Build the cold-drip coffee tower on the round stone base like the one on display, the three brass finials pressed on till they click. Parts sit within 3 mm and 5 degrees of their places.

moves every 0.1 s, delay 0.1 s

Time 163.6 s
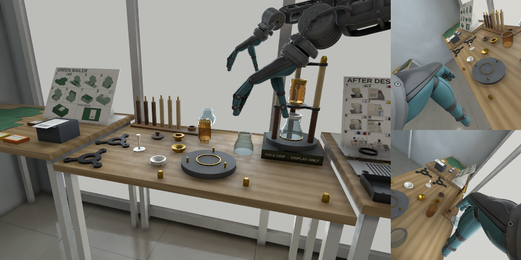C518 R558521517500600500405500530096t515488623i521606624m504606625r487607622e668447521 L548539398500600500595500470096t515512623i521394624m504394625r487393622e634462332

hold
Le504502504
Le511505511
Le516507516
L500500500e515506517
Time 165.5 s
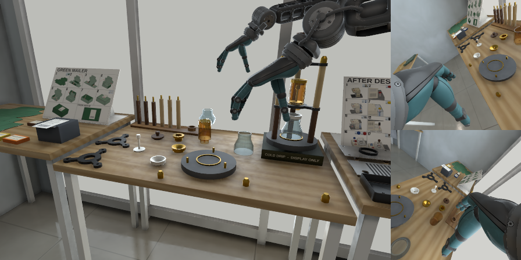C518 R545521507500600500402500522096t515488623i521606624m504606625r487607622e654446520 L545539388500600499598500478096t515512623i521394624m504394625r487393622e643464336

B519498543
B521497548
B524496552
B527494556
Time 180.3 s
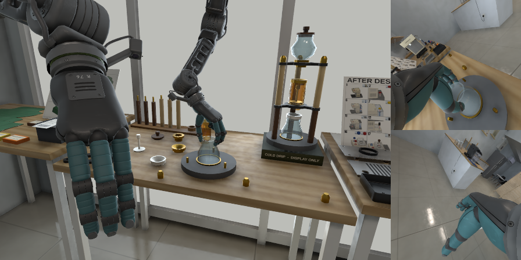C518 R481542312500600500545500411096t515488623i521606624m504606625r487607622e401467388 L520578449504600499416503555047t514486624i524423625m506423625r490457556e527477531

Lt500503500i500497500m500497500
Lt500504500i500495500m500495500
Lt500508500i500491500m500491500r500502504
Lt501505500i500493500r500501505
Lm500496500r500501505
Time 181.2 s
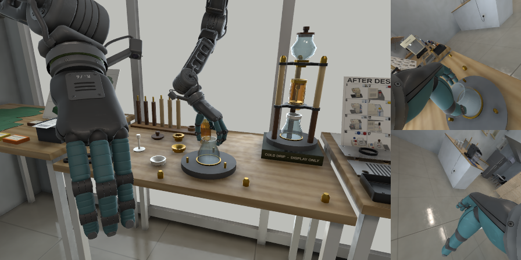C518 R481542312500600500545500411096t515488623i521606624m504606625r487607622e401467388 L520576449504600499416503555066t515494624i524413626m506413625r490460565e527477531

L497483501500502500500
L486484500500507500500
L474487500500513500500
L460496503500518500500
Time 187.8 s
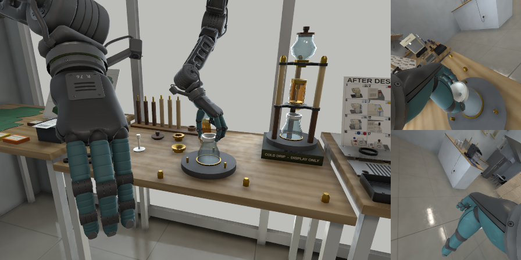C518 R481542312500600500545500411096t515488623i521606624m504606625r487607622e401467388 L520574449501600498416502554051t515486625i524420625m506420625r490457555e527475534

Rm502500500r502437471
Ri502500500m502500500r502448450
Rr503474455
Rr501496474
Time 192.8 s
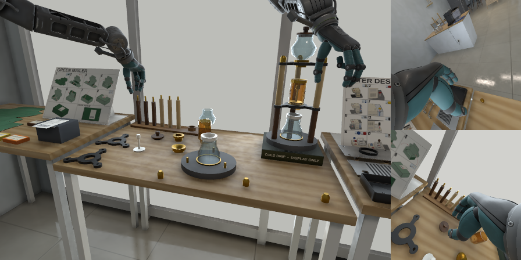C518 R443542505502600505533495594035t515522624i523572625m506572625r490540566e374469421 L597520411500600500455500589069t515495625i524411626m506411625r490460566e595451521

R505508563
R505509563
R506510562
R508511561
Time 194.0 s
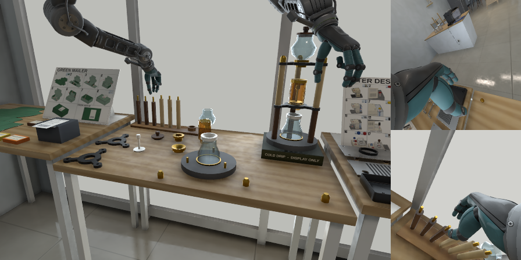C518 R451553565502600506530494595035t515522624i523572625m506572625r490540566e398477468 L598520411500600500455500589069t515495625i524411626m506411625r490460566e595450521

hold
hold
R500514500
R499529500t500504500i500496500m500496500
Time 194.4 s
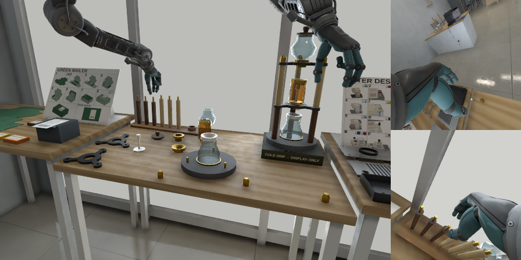C518 R451553565502600506530494595035t515522624i523572625m506572625r490540566e398477468 L597520411500600500455500589069t515495625i524411626m506411625r490460566e595450521

R500535500
R501533501t500504500i500496500m500496500
R501525501t500503500i500496500m500496500
R500516501t500503500i500496500m500496500
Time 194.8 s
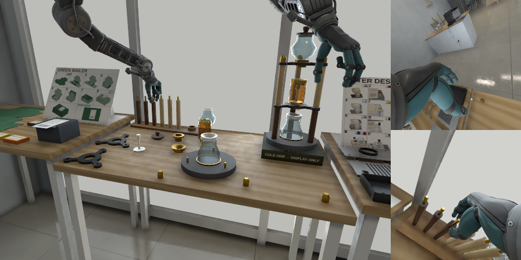C518 R451567565502600506530494595027t515526624i523568625m506568625r490540566e405478470 L597520411500600500455500589069t515495625i524411626m506411625r490460566e595450521

R499507500t500503500i500496500m500496500
R500502500t500503500i500496500m500496500
Rt500504500i500496500m500496500
Ri500496500m500496500
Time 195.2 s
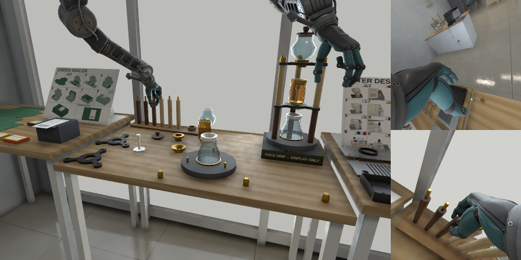C518 R451571565502600506530494595019t515529624i523563625m506563625r490540566e408478471 L597520411500600500455500589069t515495625i524411626m506411625r490460566e595450521

Rt500499500i500496500m500501500
Rt500504499i500499500m500498499
Rt501513496i499496498m500495497r500500497
R500499500t501516496i499495498m500493498
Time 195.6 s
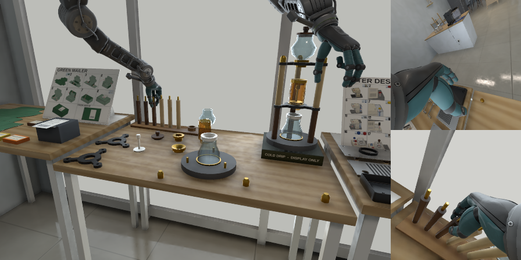C518 R451571565502600506530494595018t515529624i524560626m506562625r490540566e408478471 L597520411500600500455500589069t515495625i524411626m506411625r490460566e595450521

R500493500t501514496m500494498r500500497
R501487500i499494498m500493497r500500497
R500483500500501500500r500500497
R499479499500503500500r500500497
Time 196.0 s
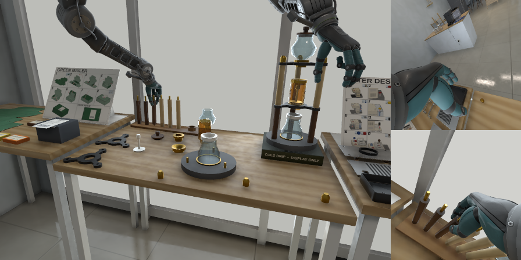C518 R452568565502600506530494595015t515532624i524561625m506562625r490540562e406478471 L597520411500600500455500589069t515495625i524411626m506411625r490460566e595450521

R496472493500506500500
R495466484500509500500r500501497
R497464467499513500500t501514496i499493498m499492497
R502466454499516500500t502516495m499491497r500501498
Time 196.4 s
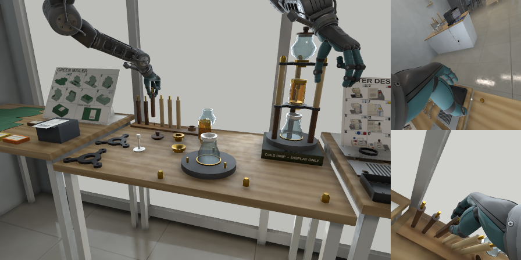C518 R450556562502600506538494592015t515531624i524560625m506561625r490541559e395475468 L597520411500600500455500589069t515495625i524411626m506411625r490460566e595450521

R512475445499517500500t502518494i498491497m500490496r500501498
R522486442500518499500e477494474
R531495443500519499500t502519494i498491497m500490496r500501499
R536502445500519500500
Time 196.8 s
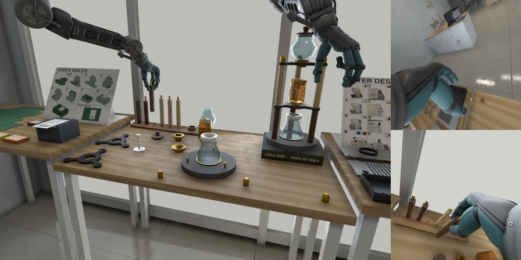C518 R455545540503600505559494580014t516532624i523560625m507561625r490542556e379471458 L597520411500600500455500589069t515495625i524411626m506411625r490460566e595450521

R540506449499519500500
R543508451499519500500
R544510453500519500500
R546511454500519499500
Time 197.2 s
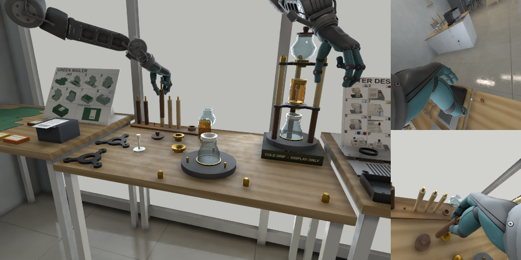C518 R471547517504600504580495560014t516532624i523560625m506561625r490543556e379472454 L597520411500600500455500589069t515495625i524411626m506411625r490460566e595450521

R547512456500519499500
R547512457499518500500
R547512457499518500500
R548511457500518500500
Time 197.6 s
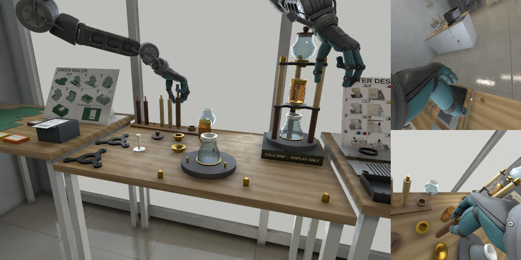C518 R491552498505600502593494536014t516532624i523560625m506561625r490543556e387476456 L597520411500600500455500589069t515495625i524411626m506411625r490460566e595450521

R548510458500517500500
R548509459500516500500
R544508462499515500500
R538506467499513500500
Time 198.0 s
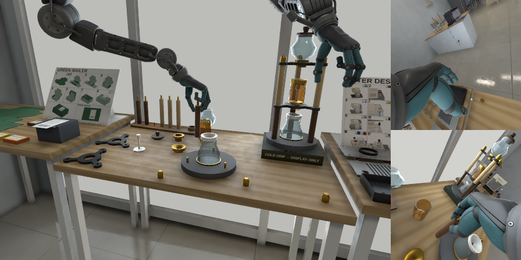C518 R511557479505600501599495511014t516532624i523560625m506561625r490543556e401480460 L597520411500600500455500589069t515495625i524411626m506411625r490460566e595450521

R527504475500510499500
R517503483500507499500
R507503492
hold
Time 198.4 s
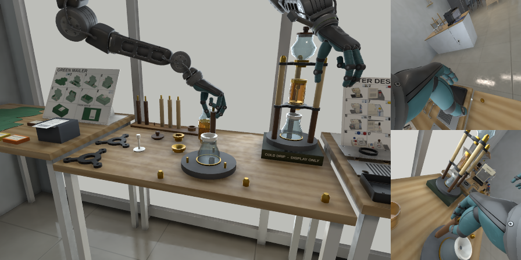C518 R524559467506600500600494496014t516532624i523560625m506561625r490543556e412482463 L597520411500600500455500589069t515495625i524411626m506411625r490460566e595450521

R500500500
hold
hold
R500502502499500500500
R500505504
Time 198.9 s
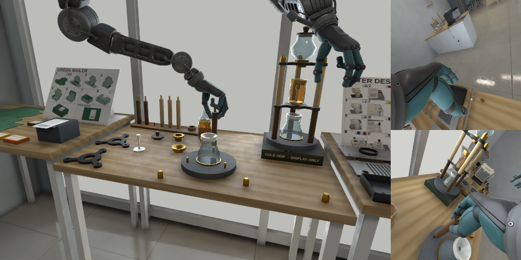C518 R525560467506600500600494495014t516532624i523560625m506561625r490543556e413482463 L597520411500600500455500589069t515495625i524411626m506411625r490460566e595450521

R500506504499500501500
R500505501
R500504500
hold
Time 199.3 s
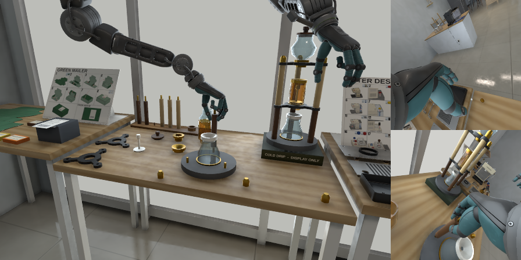C518 R525562468505600498600495495014t516532624i523560625m506561625r490543556e414481464 L598520411500600500455500589069t515495625i524411626m506411625r490460566e595450521

hold
hold
R500500500500500499500
R500501500
R500503500
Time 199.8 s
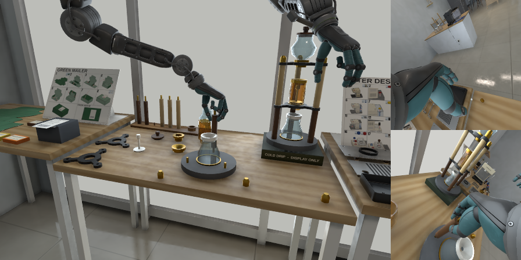C518 R525562468506600498600494495014t516532624i523560625m506561625r490543556e414482464 L597520411500600500455500589069t515495625i524411626m506411625r490460566e595450521

R500504500
R500504500
R500503500
hold
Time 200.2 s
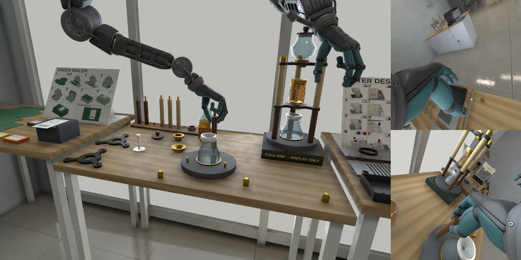C518 R525564468506600498600494495014t516532624i523560625m506561625r490543556e415482464 L597520411500600500455500589069t515495625i524411626m506411625r490460566e595450521

hold
R500500500
hold
R500501500
R500503500
R500505500
R500507500
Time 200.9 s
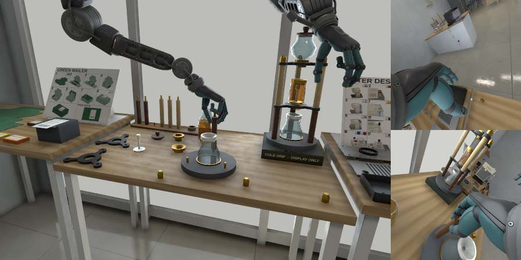C518 R525565468506600498600494495014t516532624i523560625m506561625r490543556e415482464 L597520411500600500455500589069t515495625i524411626m506411625r490460566e595450521

R500507500
R500506500
R500504500t501514496i499493498m499492497
R500502500t500505499i500498499m500497499
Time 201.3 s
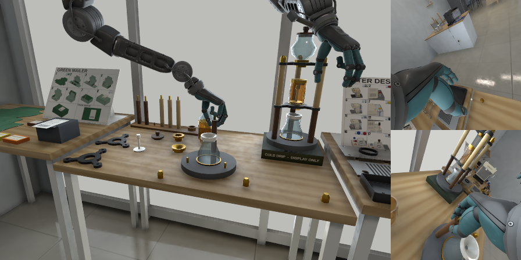C518 R525568468506600498600494495014t516532624i523560625m506561625r490543556e416482464 L597520411500600500455500589069t515495625i524411626m506411625r490460566e595450521

Rt500499500i500501500m500501500
Rt500497500i500503500m501503500
Rt500495500i500505500m500505500
Rt500491500i500510500m500510500r500498504
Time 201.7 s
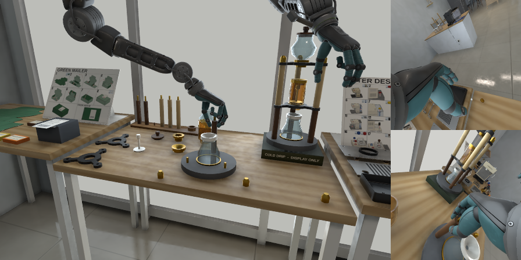C518 R525568468506600498600494495018t515529624i524562625m506563625r490543556e417482464 L597520411500600500455500589069t515495625i524411626m506411625r490460566e595450521

Rt500494500i500508500m500507500r500499505
Rt500497500r500500506
Ri500501500r500499506
hold
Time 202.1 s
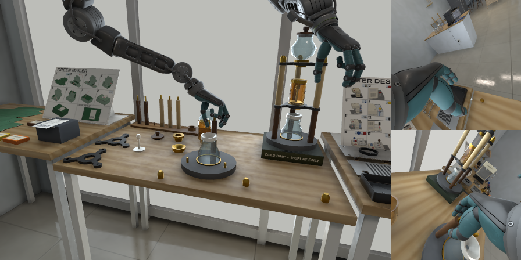C518 R525568468506600498600494495034t515522624i524571625m506571625r490541561e417482464 L597520411500600500455500589069t515495625i524411626m506411625r490460566e595450521

R500499500r500499503
R500493500e497501498
R500487500e494500498
R500484500e494500500
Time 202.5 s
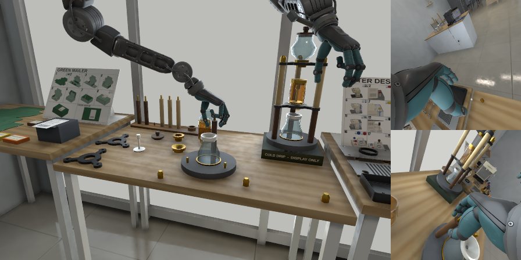C518 R525567468506600498600494495034t515522624i524571625m507571625r490540566e416482463 L598520411500600500455500589069t515495625i524411626m506411625r490460566e595450521

R500483500e494499501
R500483500e494499501
R500482500e494499501
R499482501
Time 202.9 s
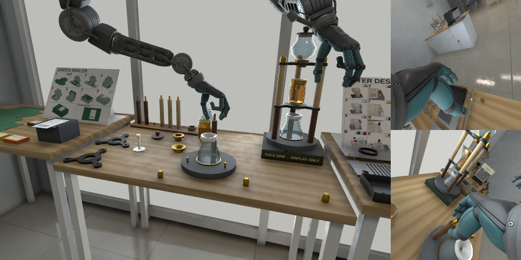C518 R525560468506600498600494495034t515522624i524571625m507571625r490540566e413482464 L597520411500600500455500589069t515495625i524411626m506411625r490460566e595450521

R497482502
R488483508
R478482515
R467481525
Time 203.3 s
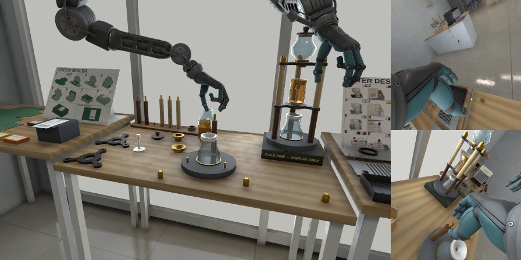C518 R523552469506600498600494495034t515522624i524571625m507571625r490540566e409480465 L598520411500600500455500589069t515495625i524411626m506411625r490460566e595450521

R461481531
R457482537
R456483540
R456484542500499500500
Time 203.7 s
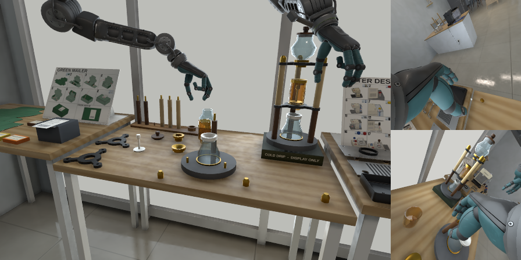C518 R507544482506600499600494495034t515522624i524571625m507571625r490540566e393472474 L597520411500600500455500589069t515495625i524411626m506411625r490460566e595450521

R457486543500497500500
R458488544500489501500e470478500
R459488544500482501500e472489485
R460490543500478500500
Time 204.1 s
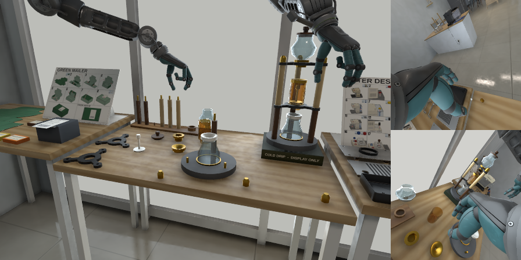C518 R488537501506600499600494502034t515522624i524571625m507571625r490540566e379459480 L597520411500600500455500589069t515495625i524411626m506411625r490460566e595450521

R459492547500476500500
R460494547500475500500
R461495547500474501500
R461497547501473501500
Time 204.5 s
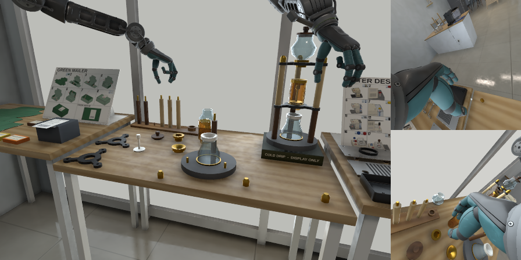C518 R471533521506600501593494536034t515522624i524571625m507571625r490540566e370457472 L597520411500600500455500589069t515495625i524411626m506411625r490460566e595450521

R461499548501472501500
R461502547501472500500
R462505547501472500500
R462509547500472501500
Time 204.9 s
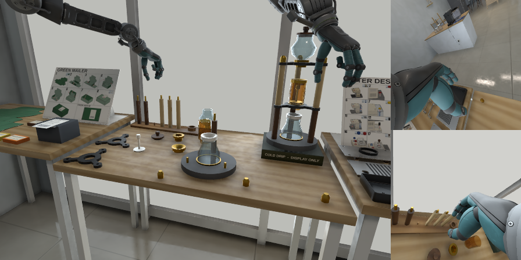C518 R454533542505600504571494570034t515522624i524571625m507571625r490540566e370460467 L597520411500600500455500589069t515495625i524411626m506411625r490460566e595450521

R464513547500472501500
R464519545501473501500
R467526541501474501500
R474532532501477501500
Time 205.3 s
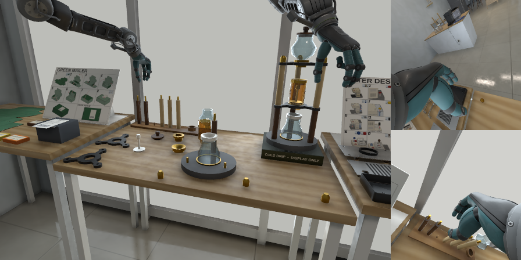C518 R438538562503600505537495593034t515522624i524571625m507571625r490540566e378466468 L597520411500600500455500589069t515495625i524411626m506411625r490460566e595450521

R482534523501481501500
R491530512500486501500
R497522506500491500500
R501512502501496500500
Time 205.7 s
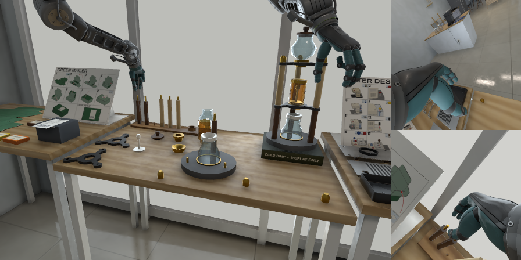C518 R429551572500600505508495600034t515522624i524571625m507571625r490540566e390472472 L597520411500600500455500589069t515495625i524411626m506411625r490460566e595450521

hold
hold
hold
hold
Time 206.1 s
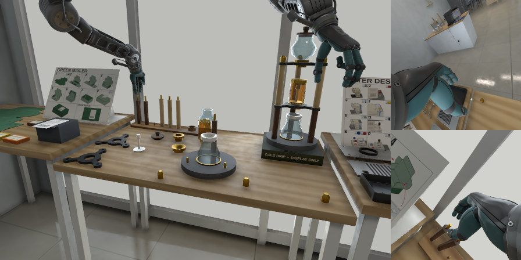C518 R429554573500600506505494600034t515522624i524571625m507571625r490540566e393473472 L597520411500600500455500589069t515495625i524411626m506411625r490460566e595450521

R499513501
R499527503t500505500i500495500m500495500
R500533502
R500530502t500505500i500495500m500495500
